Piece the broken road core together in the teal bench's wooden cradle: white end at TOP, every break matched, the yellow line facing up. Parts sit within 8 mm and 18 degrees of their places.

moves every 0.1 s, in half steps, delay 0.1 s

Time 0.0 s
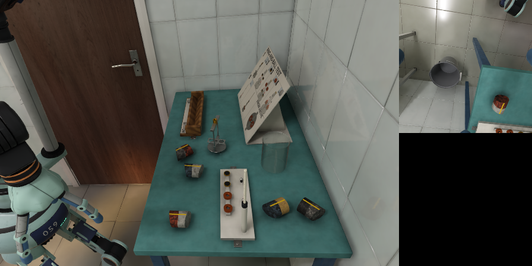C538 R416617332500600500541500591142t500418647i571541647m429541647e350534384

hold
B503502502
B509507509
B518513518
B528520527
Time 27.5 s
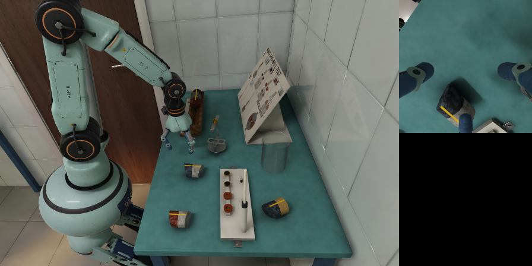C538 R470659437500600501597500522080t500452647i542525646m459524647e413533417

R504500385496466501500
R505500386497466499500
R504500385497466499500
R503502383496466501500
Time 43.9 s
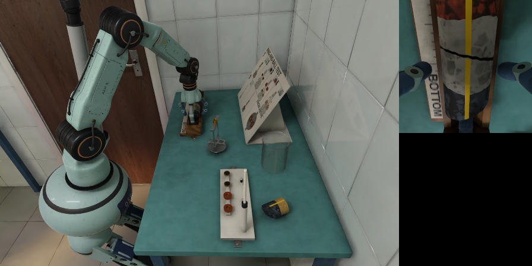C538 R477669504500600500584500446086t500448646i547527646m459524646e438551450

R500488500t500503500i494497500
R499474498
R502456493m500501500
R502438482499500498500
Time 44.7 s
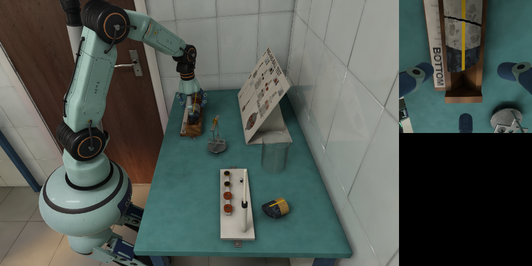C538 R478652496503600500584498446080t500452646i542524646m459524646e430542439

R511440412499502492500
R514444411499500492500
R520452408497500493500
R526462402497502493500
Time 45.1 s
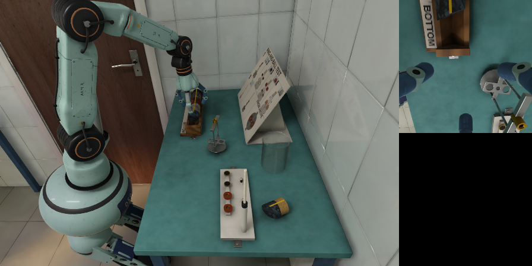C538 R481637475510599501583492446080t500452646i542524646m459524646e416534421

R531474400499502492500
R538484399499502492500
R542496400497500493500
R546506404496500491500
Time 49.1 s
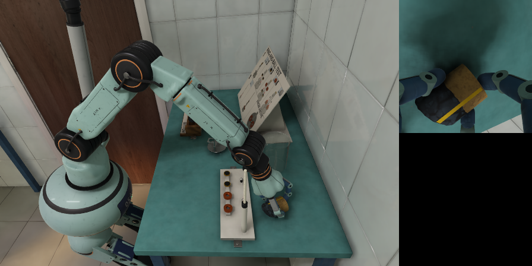C538 R548672379539592498575467442044t500466646i520511643m473520645e459561400

R497476503500496500500i489494495
R485460512493484503500i489493495m518482491
R468448523484470504500i490492495m518481491
R449448539477452507500
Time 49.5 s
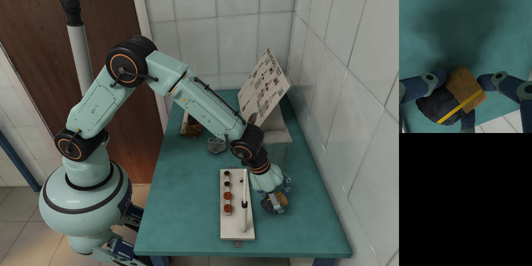C538 R545665382538592498581465453044t500467646i519512643m472520646e454555403

R434454550469438510500
R428460556466428511500
R425464560465424514500t500519493m518480491
R421466561465424516500
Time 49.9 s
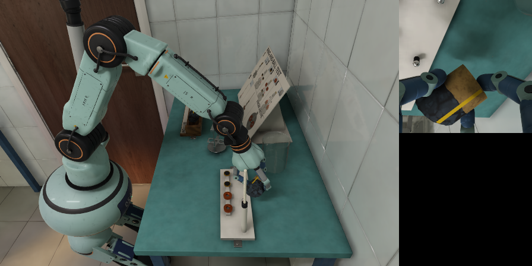C538 R530656393533594493594467509044t500467646i519512643m472519646e441545410

R421468561468424517500i491492495m517479490
R418472560469424519500
R415474562471424518500
R412476560471424520500
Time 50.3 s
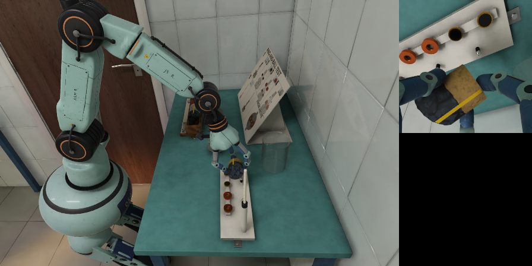C538 R511650406528595488575486565044t500466646i519511643m472518646e426537415

R410478561472422522500i492492496m517479491
R411480563475422523500
R412482565475422525500
R417486567477422524500
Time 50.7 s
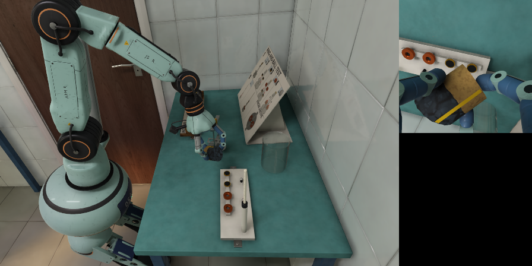C538 R495646418522596483535508593044t500466646i519511643m471518646e414534416

R419490573478422526500
R426494574478422526500i493493496m516478490
R433496576481422527500
R442500583483422528500
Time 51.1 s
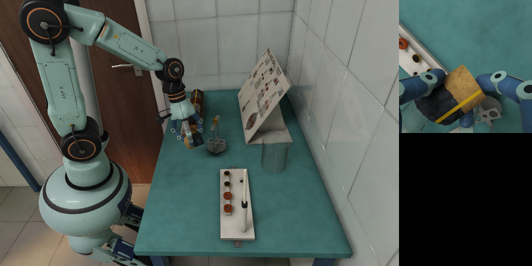C538 R476644435516596477467527591044t500466646i519511643m471518646e406532414

R453504587484422530500
R466508589485422532500i494493497m516478491
R475510596485422534500
R489514597487424533500
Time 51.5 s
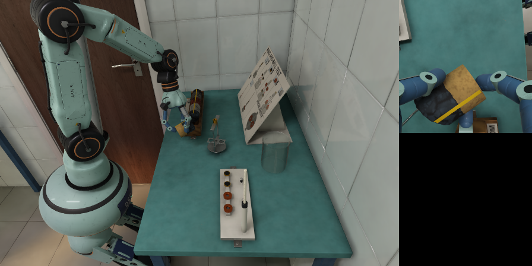C538 R468646454509596472418523553044t500466646i519510643m471517646e415534421

R503516600489422532500
R516518601490422534500i496493497
R526520599492424535500
R533522590494428535500
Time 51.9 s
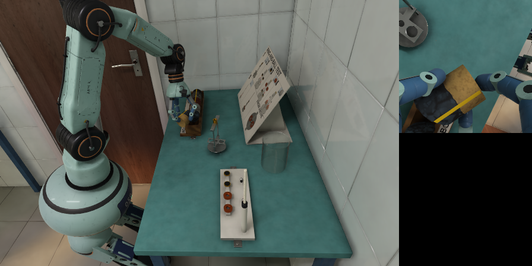C538 R469649472503594467400505504044t500466646i519510643m470517646e424538433

R536520580495432532500
R530514559496448523500
R519508538499468513500
R509504518500484506500
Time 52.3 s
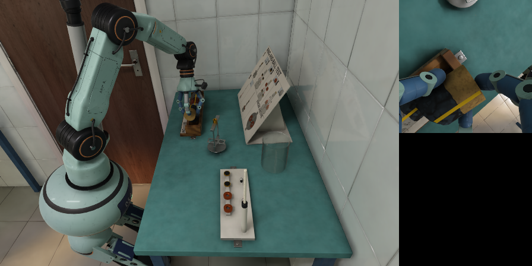C538 R476652488498593464409483462044t500466646i519509643m470517646e434548449

hold
hold
hold
R500504500503500501500
R501512502504500500500i496495498
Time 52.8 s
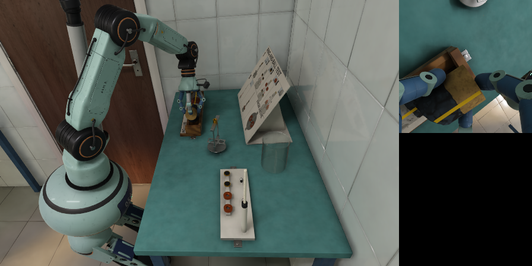C538 R477653489498593464411482458044t500466646i519509643m470517646e436549451

R501518504507500502500
R501522504507498502500
R500520504
R500514506502500499500
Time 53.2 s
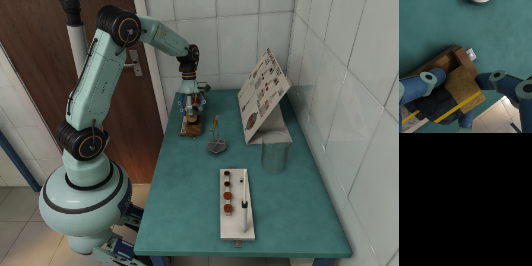C538 R477657490497595468412483456044t500466646i520509643m470517646e437550451

R500512506502500499500
R499516503
R499522503
R499526503
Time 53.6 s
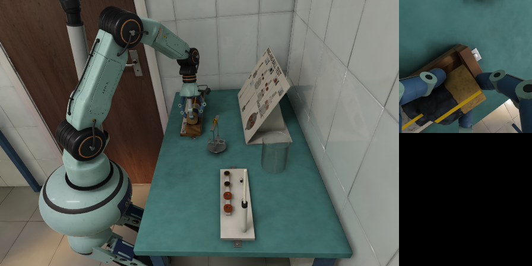C538 R477661490498595469412483456044t500466646i520509644m470517646e438551453

R498526501
R498522501
R499514503
R501508502
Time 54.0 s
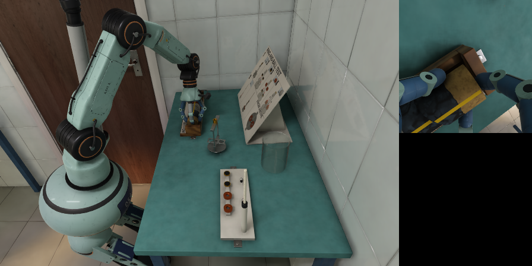C538 R477666490498595469412483456044t500466646i520509644m470517646e439553454

hold
hold
hold
R498502501t500511497i498497499m510491496
Rt500500499i499500500m501500500
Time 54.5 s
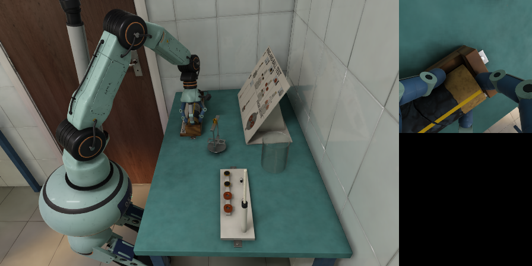C538 R477667490498595469412484456044t500466646i520509644m471517646e440553454

Rt500498500i502501500m498501500
Rt500496500i503502500m496501500
Rt500491500i514509501m490504500
Rt500485500i519513502m486507500
Rt500488500m491505500
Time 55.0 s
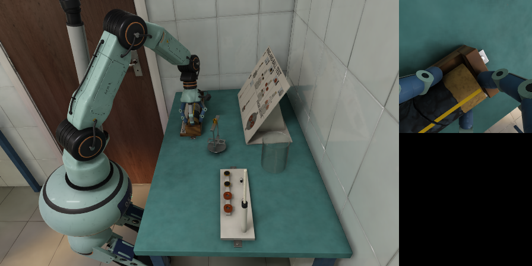C538 R477667490498595469412484456059t500458647i528514645m465520647e440553454

Rt500496500i510507501
hold
hold
R500496500i501501500
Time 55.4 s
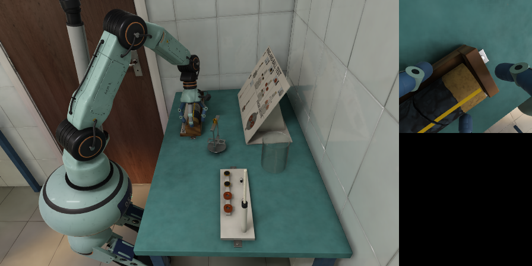C538 R477667490498595469412484456080t500451647i540523646m458524647e440553454

R500492500t500501500
R500478500
R500460500
R494444500
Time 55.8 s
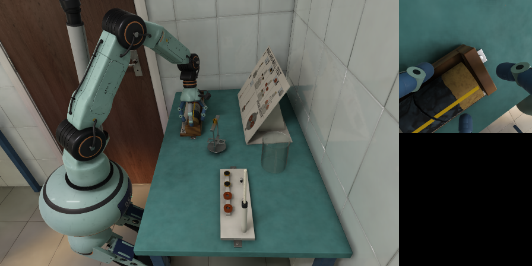C538 R477663490498595469412484456080t500452647i541524646m458524647e438551452

R484432502
R473424502
R462422502
R462434502
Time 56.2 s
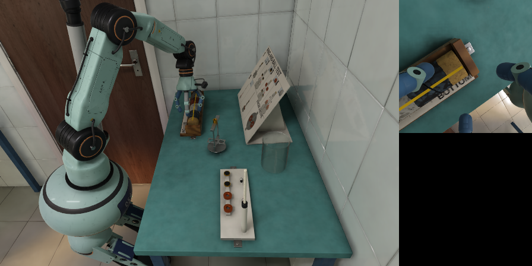C538 R473648491498595469412484456080t500452647i541524646m458524647e431545446

R473456502
R486474501
R496490500
hold
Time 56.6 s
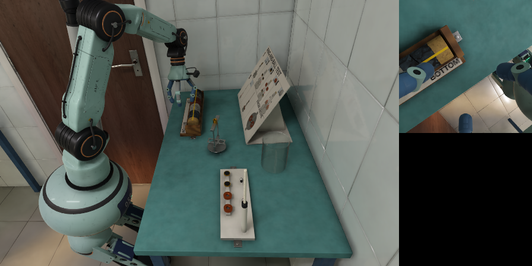C538 R467639491498595469412484456080t500452647i541524646m458524647e428542444

hold
hold
hold
hold
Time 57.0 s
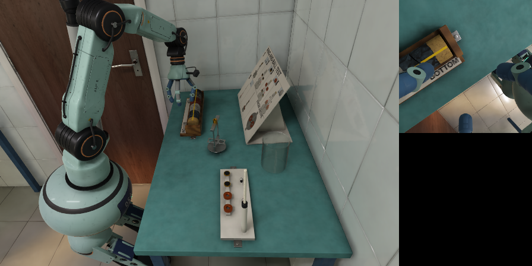C538 R467639491498595469412484456080t500452647i541524646m458524647e428542444

hold
hold
hold
hold
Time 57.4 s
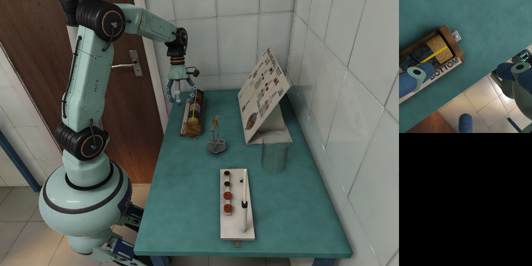C538 R467639491498595469412484456080t500452647i541524646m458524647e428542444

done
